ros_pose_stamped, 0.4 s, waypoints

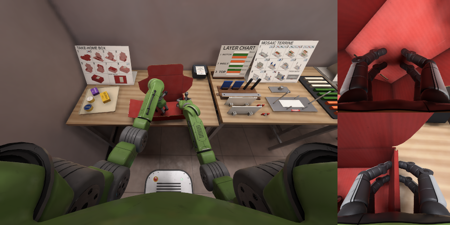R 633 -104 51, 79 8 -60, 10 -100 0, 7, tips 18 -9 144, 18 15 143, -18 15 143, -18 -15 144. L 566 61 20, 1 -5 -100, -60 -80 3, 30, tips 19 23 146, 18 -23 147, -18 -23 146, -18 23 147. Base. Head 0 57. Camera 103 0 723, 54 0 -84, 0 -100 0
right_pose: {position: {x: 0.6335, y: -0.1040, z: 0.0507}, orientation: {x: -0.894, y: -0.042, z: -0.445, w: 0.023}}
right_gripper: {position: 0.0075}
right_thumb: {thumb_x: 0.0184, thumb_y: -0.0087, thumb_z: 0.1444}
right_index: {index_x: 0.0184, index_y: 0.0148, index_z: 0.1432}
right_middle: {middle_x: -0.0184, middle_y: 0.0145, middle_z: 0.1435}
right_ring: {ring_x: -0.0184, ring_y: -0.0152, ring_z: 0.1445}
left_pose: {position: {x: 0.5659, y: 0.0607, z: 0.0204}, orientation: {x: 0.948, y: -0.317, z: 0.010, w: 0.021}}
left_gripper: {position: 0.0301}
left_thumb: {thumb_x: 0.0185, thumb_y: 0.0231, thumb_z: 0.1465}
left_index: {index_x: 0.0184, index_y: -0.0229, index_z: 0.1465}
left_middle: {middle_x: -0.0184, middle_y: -0.0231, middle_z: 0.1465}
left_ring: {ring_x: -0.0184, ring_y: 0.0230, ring_z: 0.1466}
base: {forward: 0.0000, left: 0.0000, turn_left: 0.000}
head: {pan: 0.001, tilt: 1.002}

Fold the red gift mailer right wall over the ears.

right_pose: {position: {x: 0.6333, y: -0.1051, z: 0.0455}, orientation: {x: -0.904, y: -0.043, z: -0.425, w: 0.021}}
right_gripper: {position: 0.0133}
right_thumb: {thumb_x: 0.0184, thumb_y: -0.0124, thumb_z: 0.1449}
right_index: {index_x: 0.0184, index_y: 0.0180, index_z: 0.1435}
right_middle: {middle_x: -0.0184, middle_y: 0.0172, middle_z: 0.1440}
right_ring: {ring_x: -0.0184, ring_y: -0.0186, ring_z: 0.1446}
left_pose: {position: {x: 0.5651, y: 0.0608, z: 0.0119}, orientation: {x: 0.948, y: -0.317, z: 0.010, w: 0.021}}
left_gripper: {position: 0.0304}
left_thumb: {thumb_x: 0.0184, thumb_y: 0.0224, thumb_z: 0.1467}
left_index: {index_x: 0.0184, index_y: -0.0230, index_z: 0.1466}
left_middle: {middle_x: -0.0184, middle_y: -0.0224, middle_z: 0.1469}
left_ring: {ring_x: -0.0184, ring_y: 0.0225, ring_z: 0.1465}
base: {forward: 0.0000, left: 0.0001, turn_left: 0.000}
